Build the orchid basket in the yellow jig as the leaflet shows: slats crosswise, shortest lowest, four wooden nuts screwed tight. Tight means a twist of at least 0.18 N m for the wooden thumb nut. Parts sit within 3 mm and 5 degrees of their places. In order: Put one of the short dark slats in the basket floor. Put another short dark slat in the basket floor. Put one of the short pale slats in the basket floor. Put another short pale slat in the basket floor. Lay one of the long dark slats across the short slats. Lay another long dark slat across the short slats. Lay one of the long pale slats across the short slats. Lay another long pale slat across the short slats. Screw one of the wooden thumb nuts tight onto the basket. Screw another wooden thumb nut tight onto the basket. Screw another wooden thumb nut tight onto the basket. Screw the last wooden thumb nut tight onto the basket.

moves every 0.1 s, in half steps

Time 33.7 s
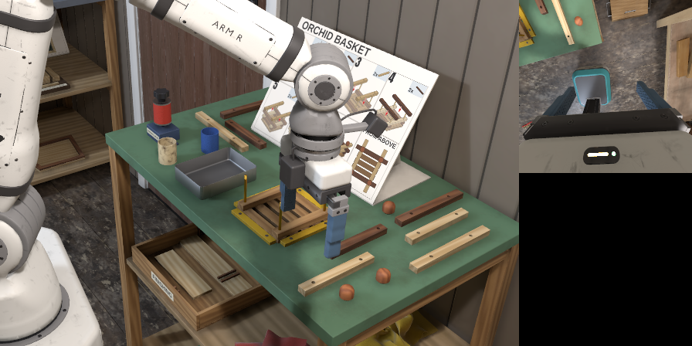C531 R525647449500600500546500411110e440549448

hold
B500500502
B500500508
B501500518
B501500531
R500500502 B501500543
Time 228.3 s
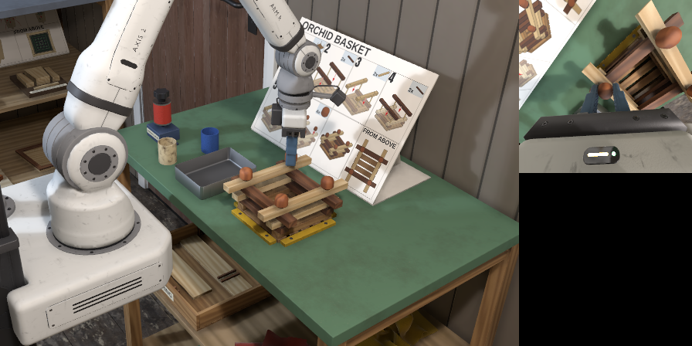C531 R524687566500600500485500401025e475558530

R504504500500626498500
R504504500500626498500
R504504500500626498500
R504504500500624500500
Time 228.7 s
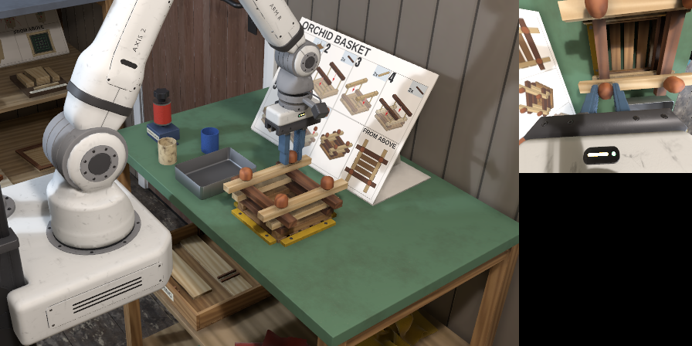C531 R525687566500600500419500441025e475558530

R502504500500626500500
R502504500500626498500
R502504500500626498500
R502504498500620500510
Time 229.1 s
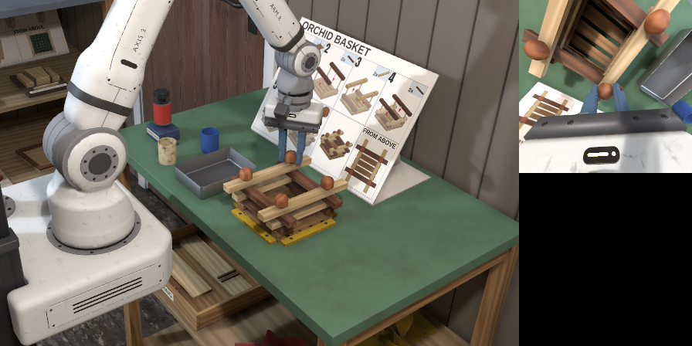C531 R525687566500600500407500537025e475558530

R502504500500580500509
R502504500498534500500
hold
hold
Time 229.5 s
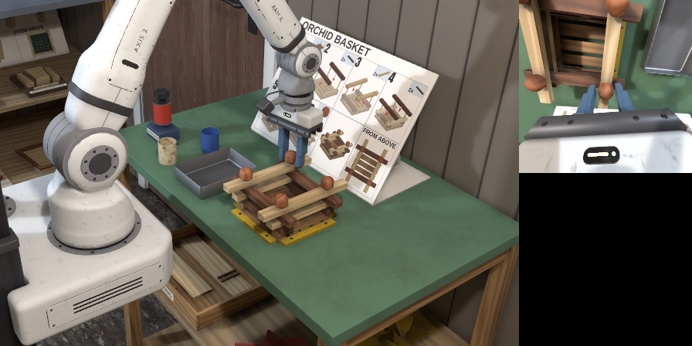C531 R525688566500600500426500567034e475559530

hold
R500498498502450500500
R500500500502400500500
R498500500500378500500
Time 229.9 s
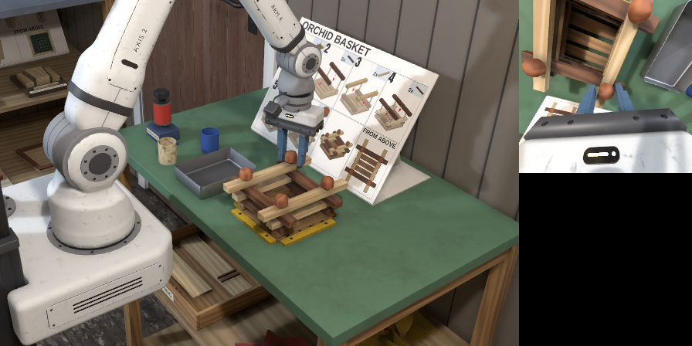C531 R525688566500600501408500538034e475558530

R498500500500376500500
R500498500500374500500
R500498498500376500500
R500500500500376500500
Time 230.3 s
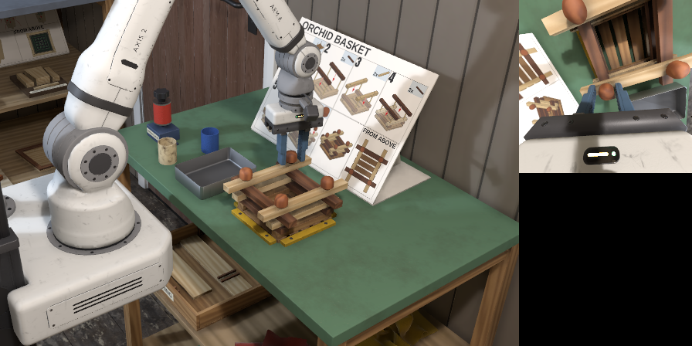C531 R525687566500600500408500462034e475558530

R500500500500376502500
R500500500500374502500
R500500500500374500500
R500500500500376500500
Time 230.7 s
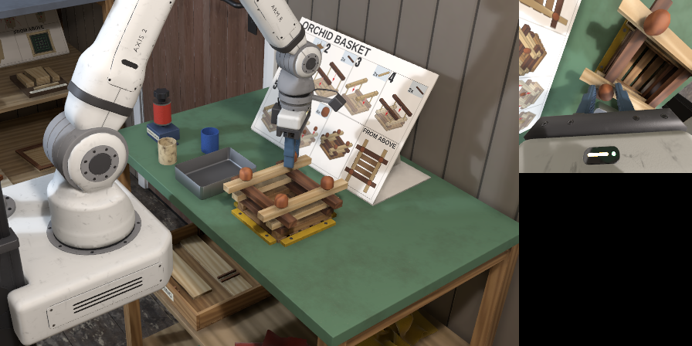C531 R525688566500600500483500401034e475558530

R500498500500376500500
R500500500500376500500
R500500500500376500500
R500500500500374500500
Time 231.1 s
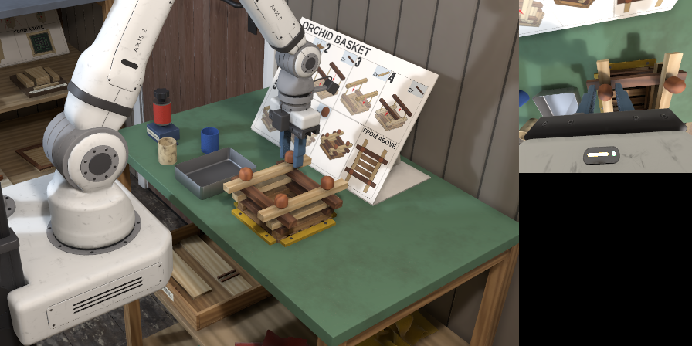C531 R525687566500600500566500425034e475558530

R500498498500374500500
R500498498500376500500
R500500500500376500500
R500500500500376500500
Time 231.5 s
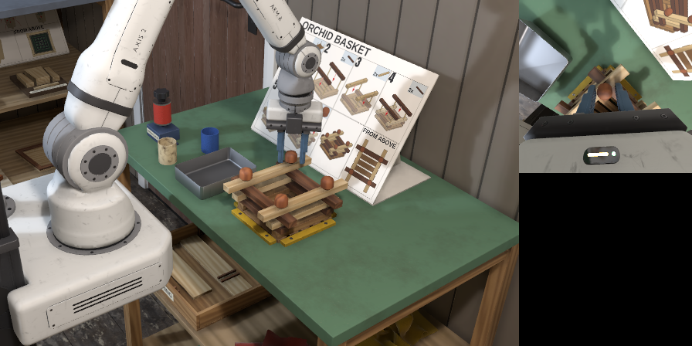C531 R525687566500600500600500505034e475558530

R500500500500376500500
R498498500500374500500
R500500500500374500500
R500500500500376500500
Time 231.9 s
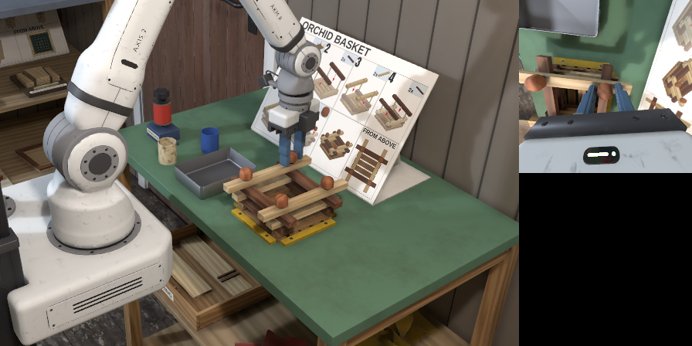C531 R525687566500600500558500582034e475558530

R500500500500376500500
R500498500500376500500
R500498500500384500466
R500500500500424500500
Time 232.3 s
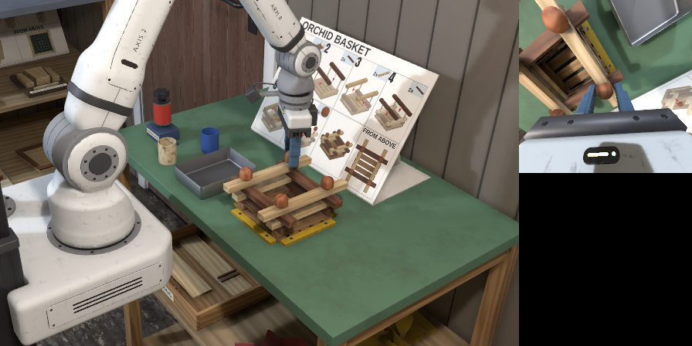C531 R525687566500600500474500597034e475558530

hold
hold
R500500500500500500500
hold
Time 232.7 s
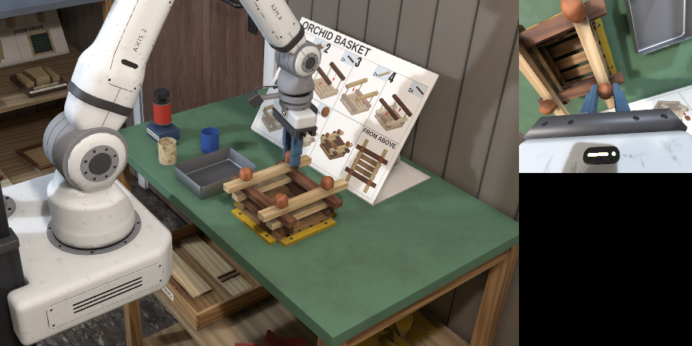C531 R525687566500600500462500592025e475558530

R500500500500508500500
R500500500500550500500
R500500500500596500500
R500500500500620500500
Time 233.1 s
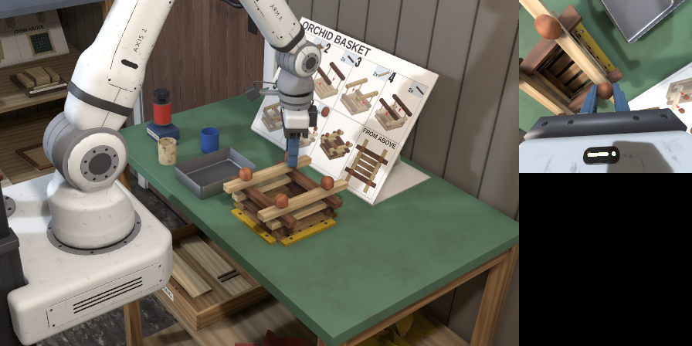C531 R525687566500600500506500600025e475558530

R500500500500624500500
R500500500500624500500
R500500502500626500500
R500500502500626500500
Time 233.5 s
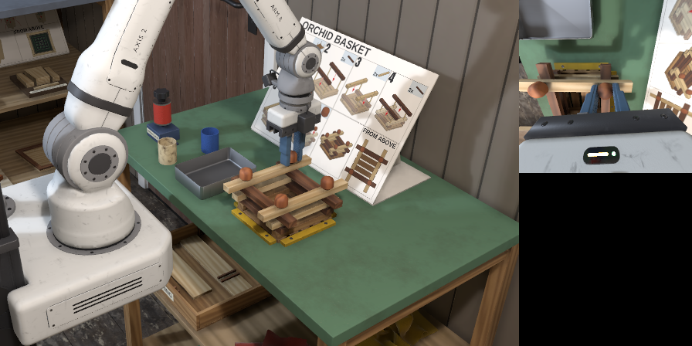C531 R525687565500600500575500566025e475558530

R500500502500624498500
R500500502500624498500
R502500502500624500500
R502500502500626500500
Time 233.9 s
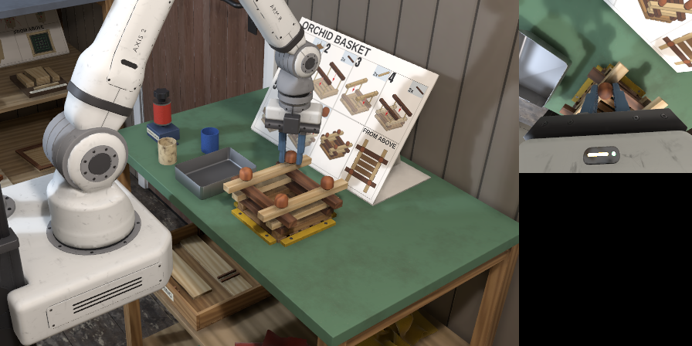C531 R525687565500600500599500483025e475558530

R502500502500626500500
R502500502500624498500
R502500502500624498500
R504500502500624498500
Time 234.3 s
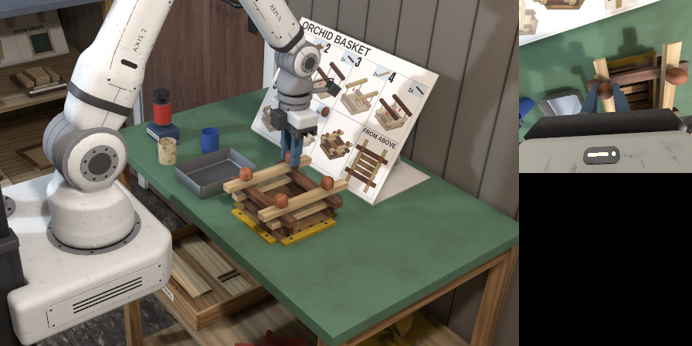C531 R524687565500600500548500412025e475558530

R504500502500626498500
R504500502500626498500
R504500500500624498500
R504500500500624498500
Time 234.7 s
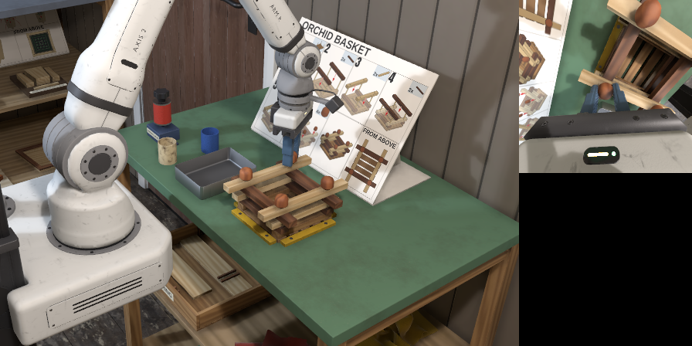C531 R524687566500600500451500413025e475558530

R504500500500626498500
R504500500500626498500
R504500500500624498500
R502500500500624500500
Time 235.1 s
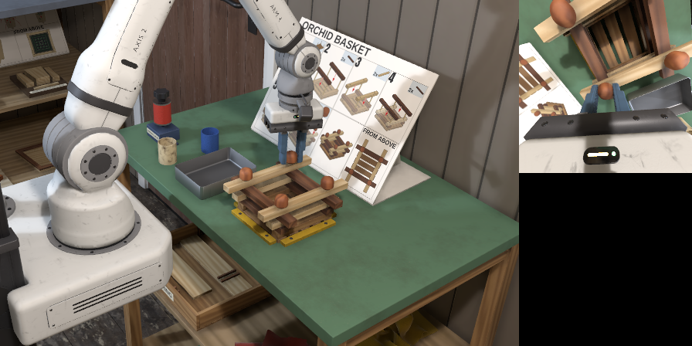C531 R525688566500600500401500484025e475558530

R502500498500624500500
R502500498500626498500
R502500498498618498510
R500500500500576500509
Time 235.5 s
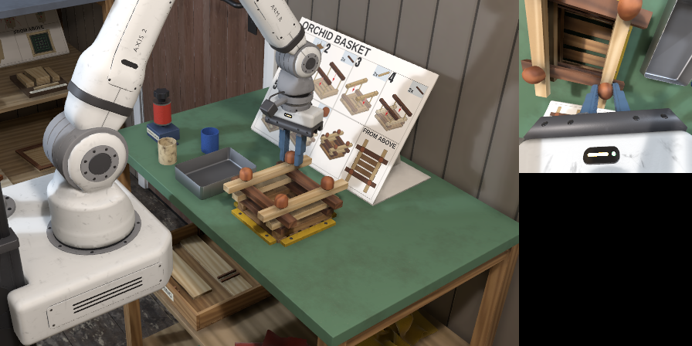C531 R525688566500600500423500563029e475558530

R500500500
hold
hold
hold
R500500500500450500500
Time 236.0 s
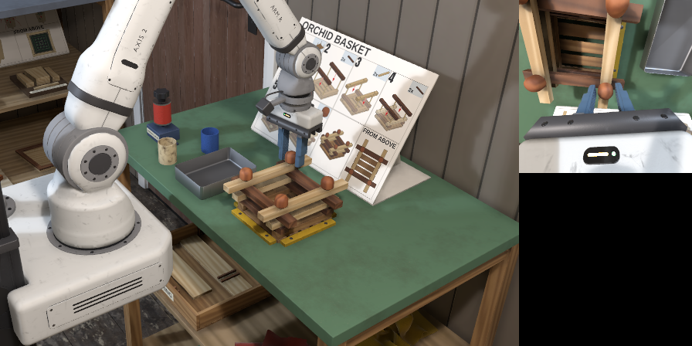C531 R525688566500600501426500567034e475558530

R500500500500400500500
R500500500500378500500
R500498500500376500500
R500498500500374500500
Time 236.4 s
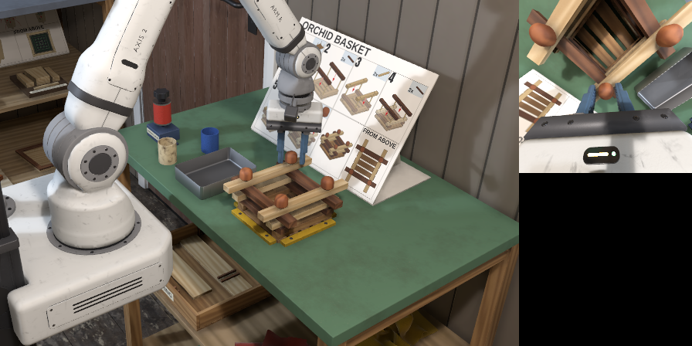C531 R525688566500600500400500506034e475558530

R500498500500374500500
R500500500500376500500
R500500500500376500500
R500500500500376500500
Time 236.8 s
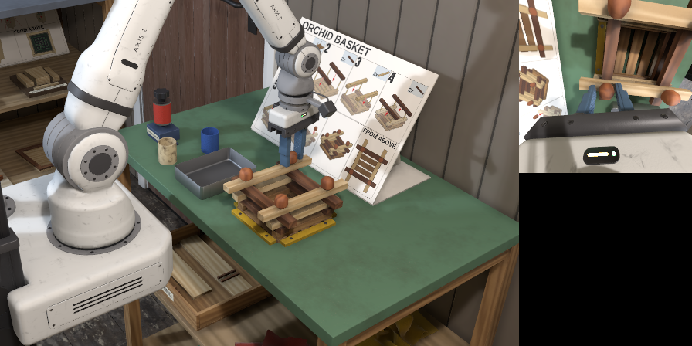C531 R525687566500600500433500426034e475558530

R500500500500376502500
R500500498500376502500
R500500498500374500500
R498498500500374500500
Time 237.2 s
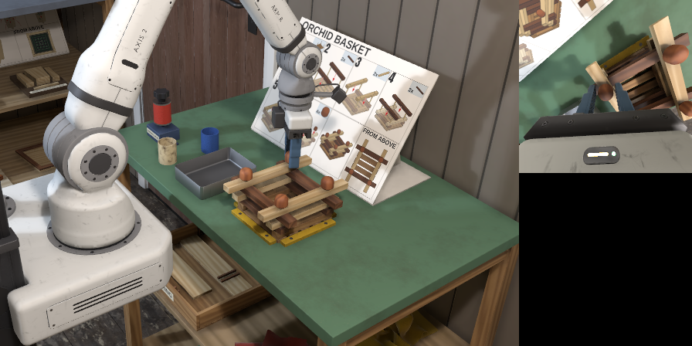C531 R525688565500600500527500404034e475558530

R498498500500376500500
R500500500500376500500
R500500500500376500500
R500500500500376500500
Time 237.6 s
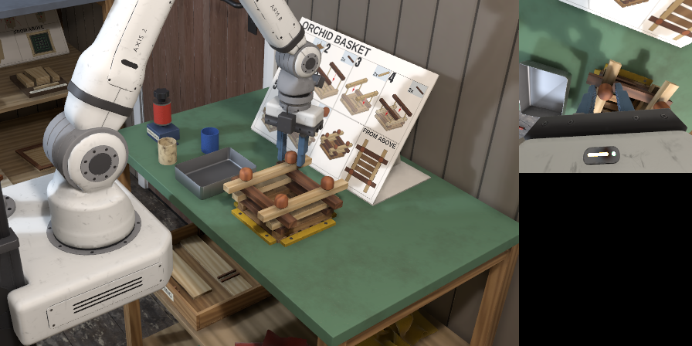C531 R525687566500600500587500451034e475558530

R500498500500374500500
R500498500500374500500
R500500500500376500500
R500500500500376500500
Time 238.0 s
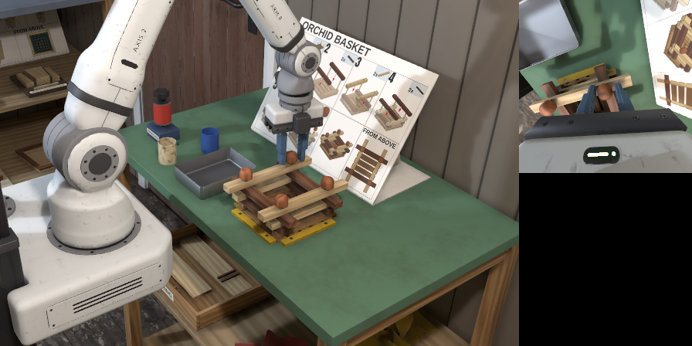C531 R525687566500600500588500548034e475558530

R500500500500376500500
R500498500500376500500
R500498500500374500500
R500500500500374500500
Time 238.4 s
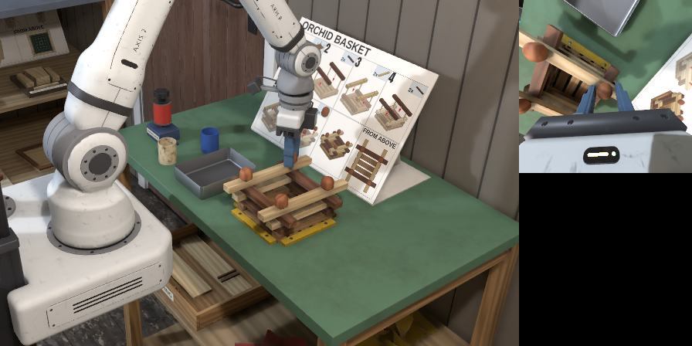C531 R525687566500600500517500599034e475558530

R500500500500384500466
R500500500500426500500
R500500498500470500500
hold
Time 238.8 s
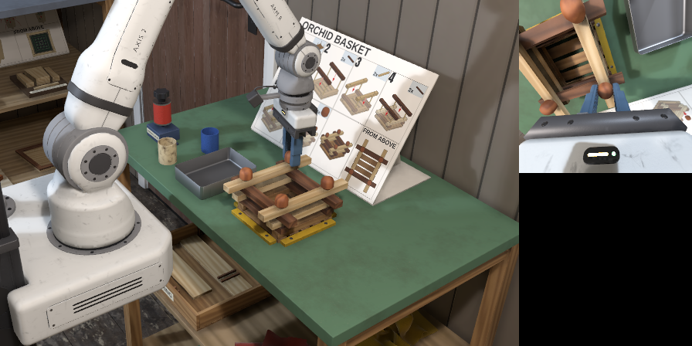C531 R525687566500600500462500592025e475558530

R500500500500508500500
R500500500500552500500
R500500500500596500500
R500500500500620500500
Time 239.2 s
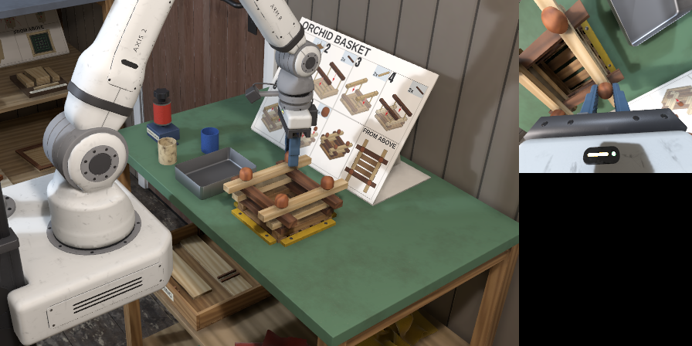C531 R525687566500600500495500600025e475558530

R500500500500624500500
R500500500500624500500
R500500502500624500500
R500500502500626500500
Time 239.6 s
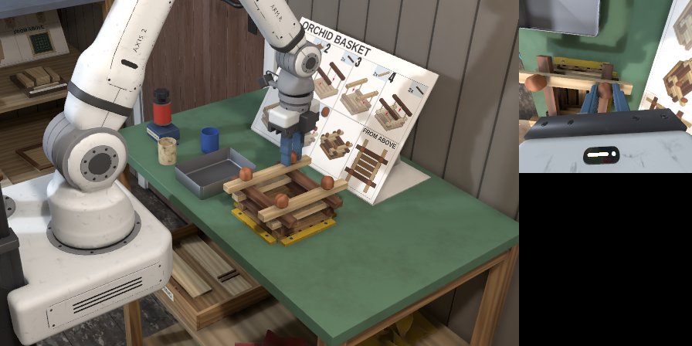C531 R525687565500600500575500567025e475558530

R500500502500626500500
R500500502500626498500
R502500502500624498500
R502500502500624500500
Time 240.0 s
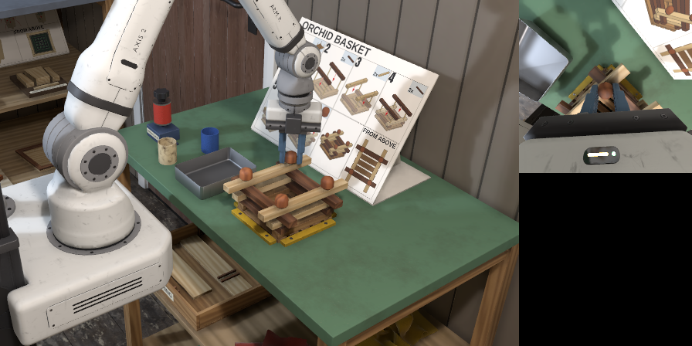C531 R525687565500600500598500483025e475558530

R502500502500624500500
R502500502500626498500
R504500502500626498500
R504500502500624498500
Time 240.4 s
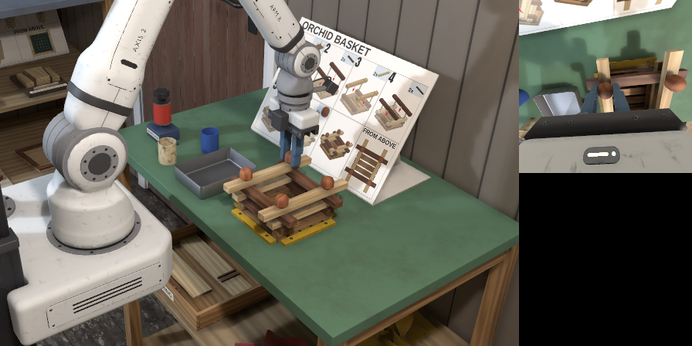C531 R524687565500600500548500412025e475558530

R504500502500624498500
R504500500500624498500
R504500500500626498500
R504500500500626498500
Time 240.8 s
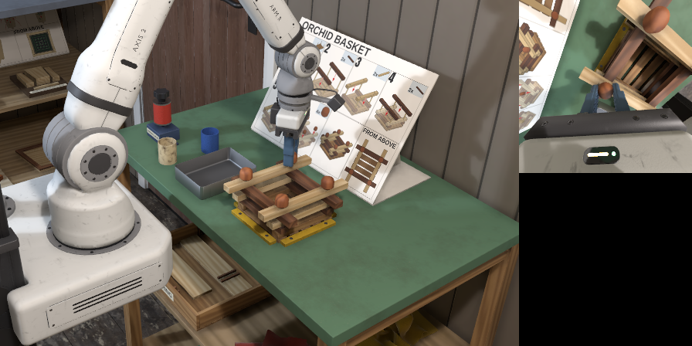C531 R524687566500600500472500404025e475558530

R504500500498624500500
R504500500498624500500
R502500500500626500500
R502500498500626498500
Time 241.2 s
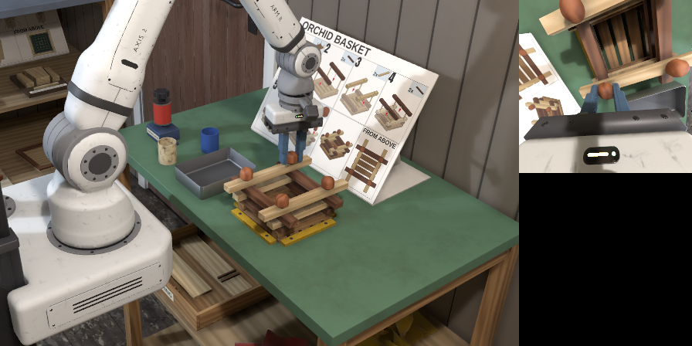C531 R525687566500600500404500473025e475558530

R502500498498624500500
R502500500498624500500
R500500500500616500510
R500500500500576498509
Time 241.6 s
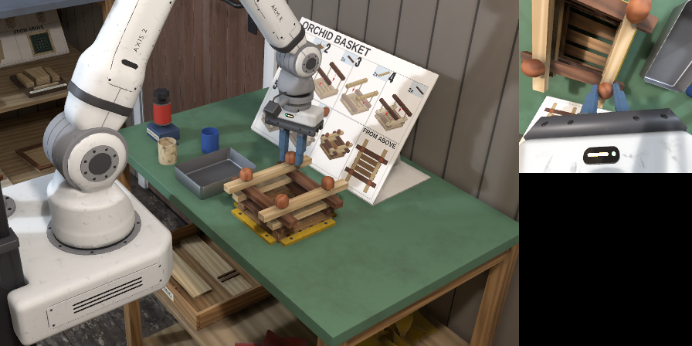C531 R525688566500600500413500549025e475558530

hold
R500500500500504500500
hold
hold
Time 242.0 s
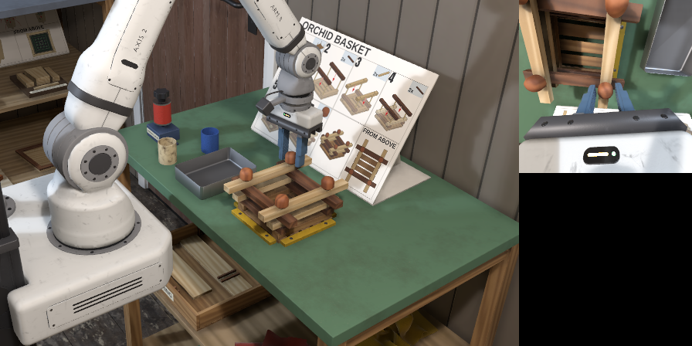C531 R525688566500600500426500567034e475558530

hold
R498500500500450500500
R500500500500400500500
R500500500500378500500
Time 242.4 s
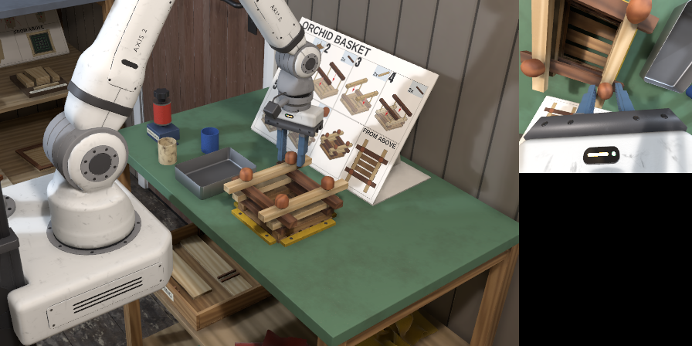C531 R525688566500600500408500538034e475558530

R500500500500376500500
R500500500500376500500
R500498500500376500500
R500498500500374502500
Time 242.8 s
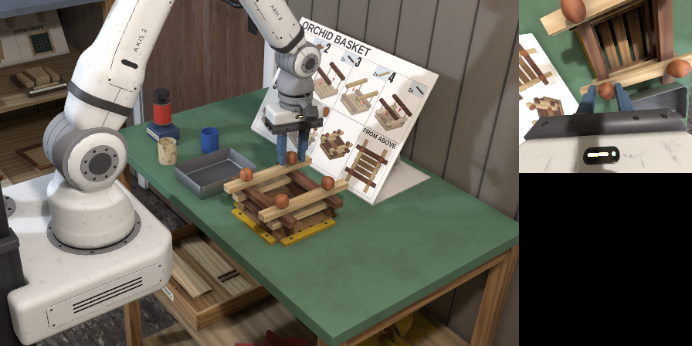C531 R525688566500600500412501452034e475558530

R500500498500374502500
R500500498500376500500
R500500500500376500500
R498500500500376500500
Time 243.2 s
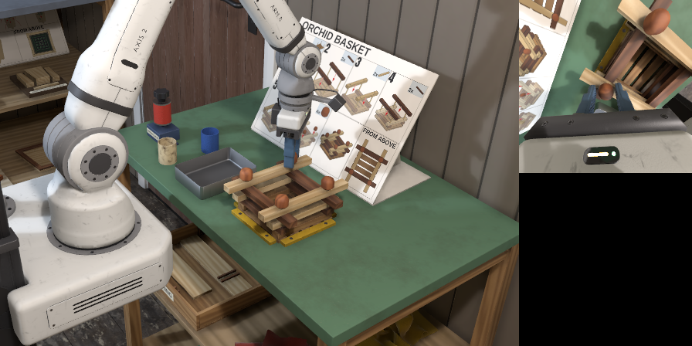C531 R525688565500600500472500404034e475558530

R500500500500376500500
R500500500500374500500
R500498500500374500500
R500500500500376500500
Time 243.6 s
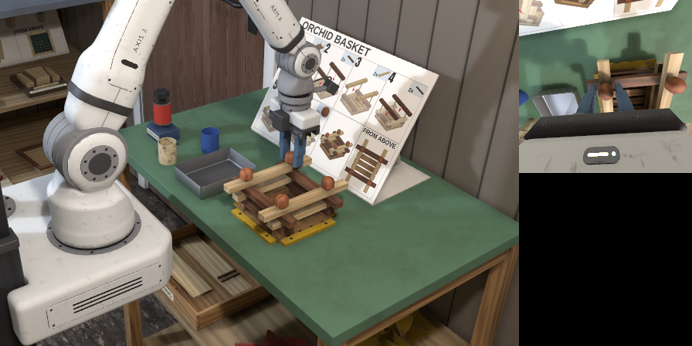C531 R525688566500600500558500418034e475558530

R500500500500376500500
R500500500500376500500
R500500500500374500500
R500500500500374500500
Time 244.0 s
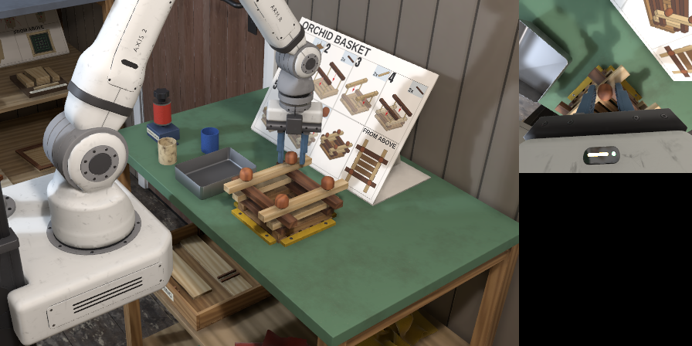C531 R525688566500600501600500494034e475558530

R500500500500376500500
R500498500500376500500
R500498500500376500500
R500500500500376500500
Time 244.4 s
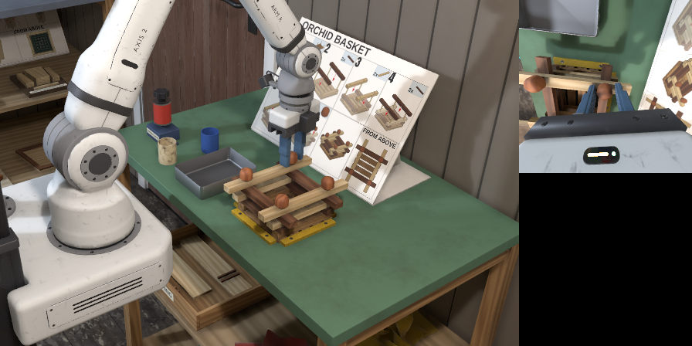C531 R525688566500600500558500581034e475558530

R500500500500374500500
R500500500500374500500
R498498500500384500466
R498500500500426500500
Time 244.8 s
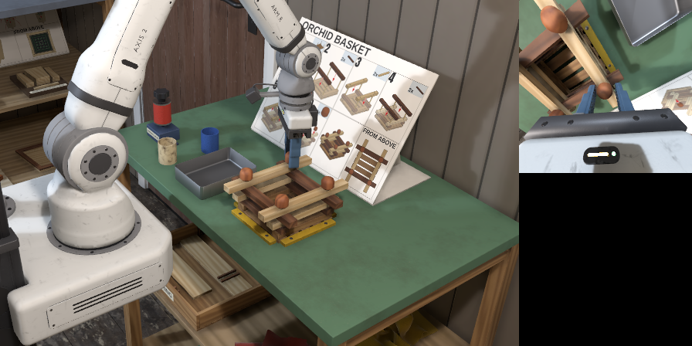C531 R525688566500600500483500599034e475558530

R500500498500470500500
hold
R502500500500510500500
R502500500500552500500
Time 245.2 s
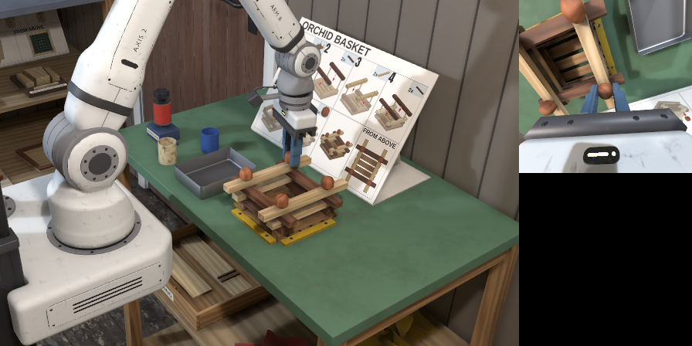C531 R525688566500600500462500592025e475558530

R500500500500596500500
R500500500500620500500
R500500500500624500500
R500500500500624500500
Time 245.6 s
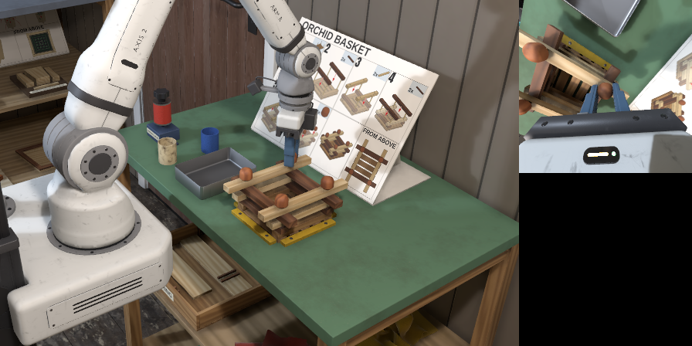C531 R525688566500600500539500592025e475558530

R500500500500626498500
R502500500500626498500
R502500502500624500500
R502500502500624500500
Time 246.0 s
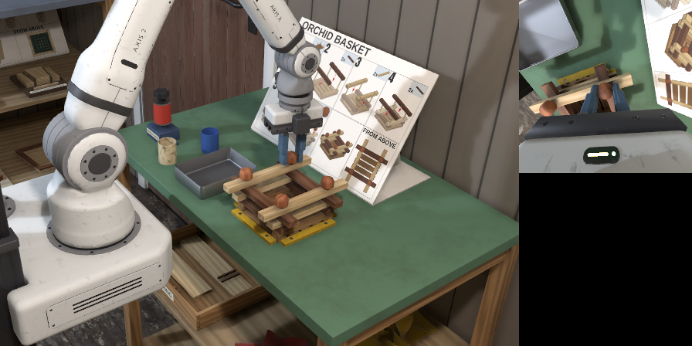C531 R525688565500600500596500527025e475558530

R502500502500626500500
R502500502500626498500
R502500502500624498500
R502500502500624498500
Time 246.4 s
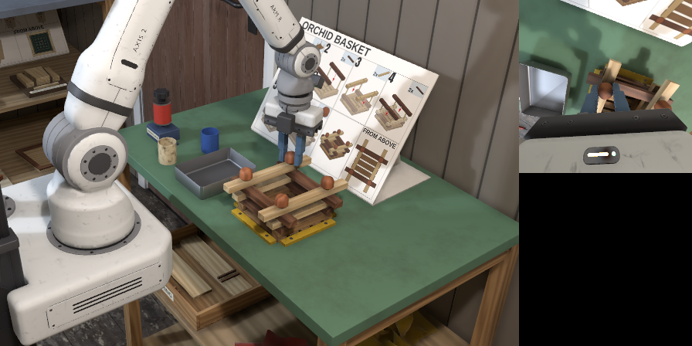C531 R525688565500600500581500442025e475558530

R502500502500626500500
R504500502500626498500
R504500500500624498500
R504500500500624498500
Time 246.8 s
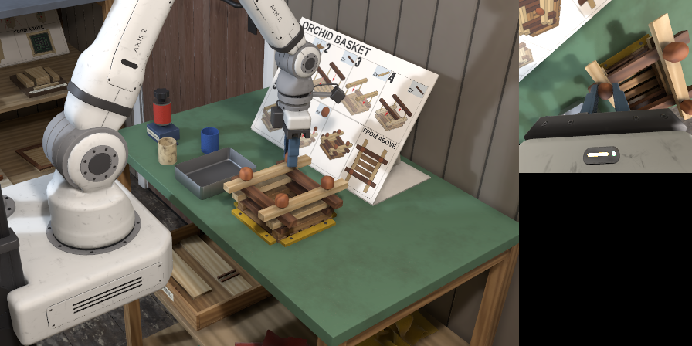C531 R525688566500600500505500400025e475558530

R504500500500624498500
R504500500500626500500
R504500500500626500500
R502500500500624498500
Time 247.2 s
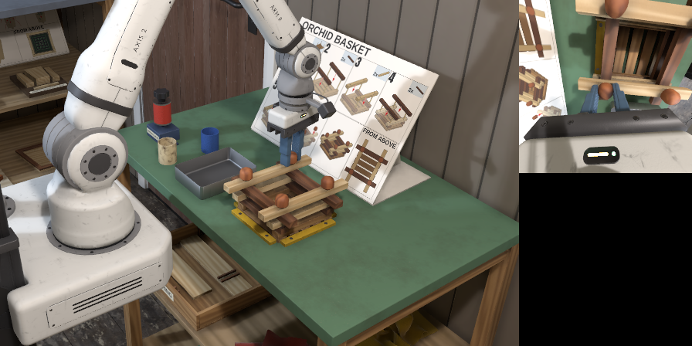C531 R525688566500600500425500434025e475558530

R502500500500624498500
R502500500500624500500
R502500500500626500500
R502500500500626500500
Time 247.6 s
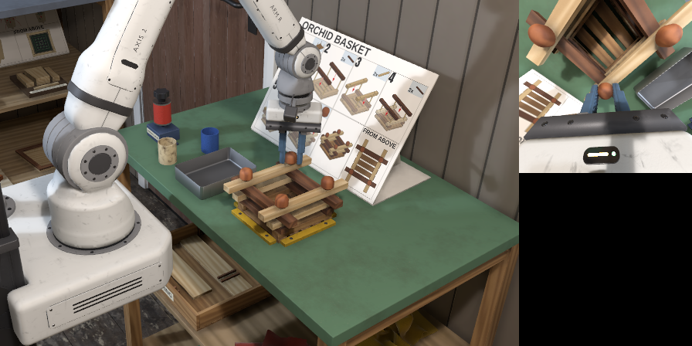C531 R525688566500600500400500506025e475558530

R502500500500616500510
R502500500500574500509
R500500500500530500500
hold
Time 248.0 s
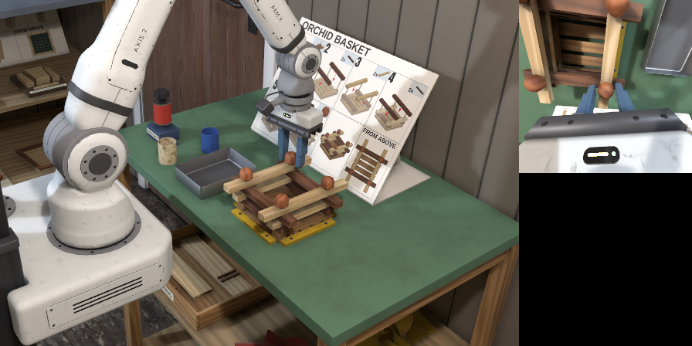C531 R525688566500600501426500567035e475558530

hold
R500500500
hold
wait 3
R500500500500452500500
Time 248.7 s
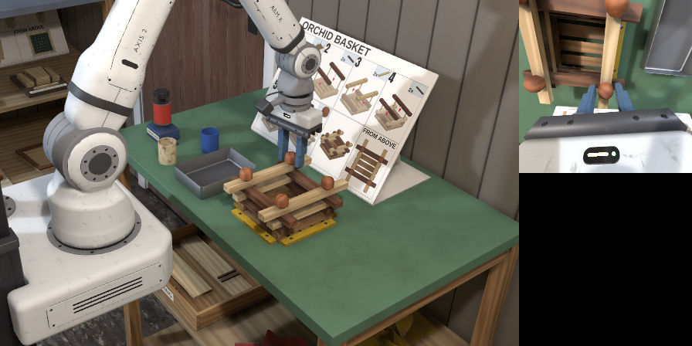C531 R525688566500600500424500565034e475558530

R500500500500406500500
R500500500500384500500
R500500498500382500500
R500500498500380500500
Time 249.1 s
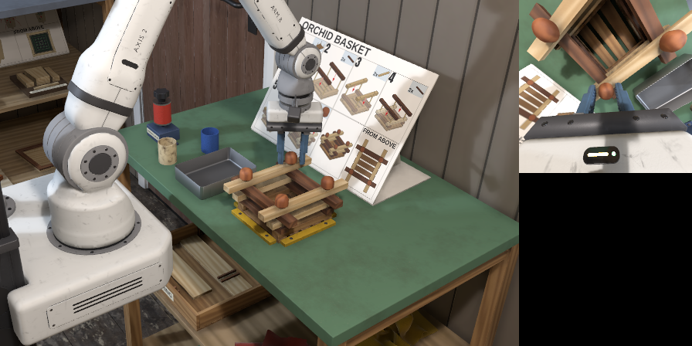C531 R525688566500600500401500488034e475559530

R500500500500382500500
R500498500500382500500
R500498500500382500500
R500500500500382500500
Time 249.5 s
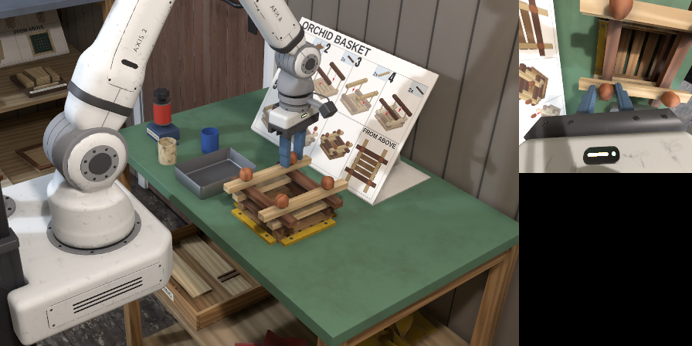C531 R525688566500600500444501417034e475558530

R500500500500382500500
R500500500500380502500
R500500500500380500500
R500500500500382500500
